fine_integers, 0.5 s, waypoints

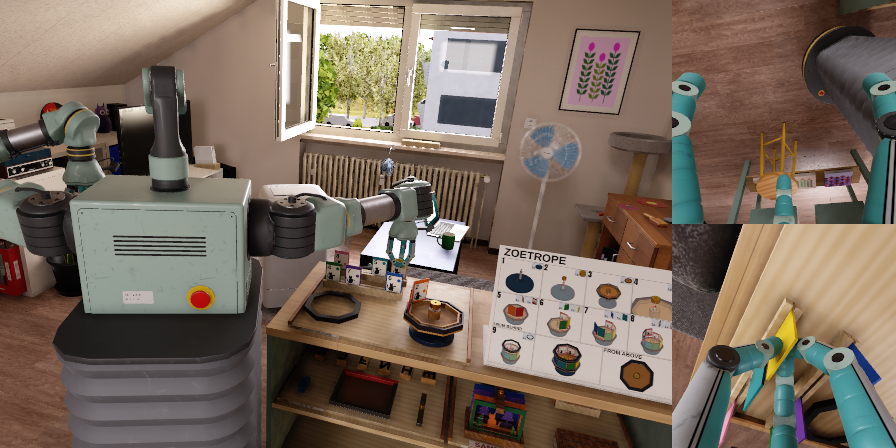R 529 -573 967, 0 0 -100, -93 38 0, 0, tips 0 -9 146, 6 4 146, -6 4 146. L 355 280 1162, 0 0 -100, 0 -100 0, 142, tips 0 82 147, 71 -41 147, -71 -41 147. Base. Camera -808 -203 1588, 93 -11 -34, -10 -99 6
52948,-57261,96744,17548,-26050,14,0,0,-941,14635,570,438,14580,-581,442,14575,35536,27996,116158,31415,5,-35,14210,0,8201,14657,7110,-4105,14652,-7109,-4105,14653,0,0,0

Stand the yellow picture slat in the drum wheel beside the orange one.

45064,-59733,102352,17792,-26405,-488,0,0,437,13888,-831,-616,13578,767,-565,13624,35528,28043,116154,31408,5,-40,14210,0,8202,14656,7110,-4105,14652,-7109,-4105,14653,-5,-15,0
